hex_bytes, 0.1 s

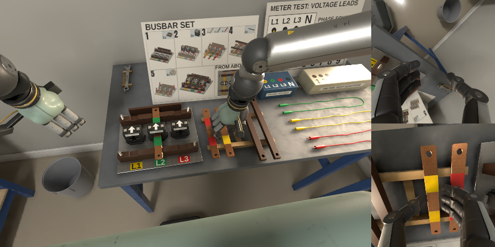R 142 560 345, -6 100 -1, -99 -6 -12, 32, tips 0 -26 145, 23 24 146, 0 24 147, -23 24 147. L -340 418 303, -9 94 32, -74 -28 62, 54, tips 0 37 145, 23 -35 147, 0 -35 147, -23 -35 147. Base. Head -9 56. Camera 592, 0 83 56, 100 0 0

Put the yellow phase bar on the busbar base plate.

7FF7FE807800800800BF4800800800800800800800800800800800800800800800800800800917800800800800800800800800800800800800800800800800800
